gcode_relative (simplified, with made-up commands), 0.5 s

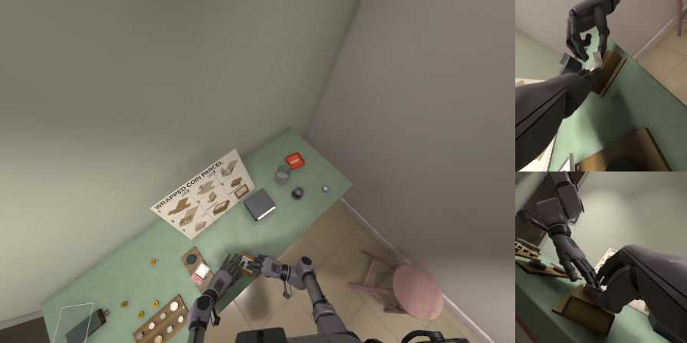R 145 30 914, 20 77 -60, 33 52 79, 21, tips 15 29 123, 22 64 125, 5 64 125, -11 40 66, -27 37 59. L 122 155 862, 28 6 -96, -62 77 -13, 31, tips 55 -104 75, 31 -145 93, 5 -154 101, -20 -145 97, -44 -123 85. Base. Camera 219 -5 1834, 40 -4 -91, -9 -100 0

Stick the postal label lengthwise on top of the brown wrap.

T1 G91 G1 X1.3 Y1.3 Z4.9 A0.0 B0.0 C0.0 S30.3
T1 M100 (thumb) 0.0 -1.4 0.7
T2 G91 G1 X0.0 Y0.0 Z0.0 A0.0 B0.0 C0.0 S26.4
T2 M100 (index) -1.0 3.0 4.2
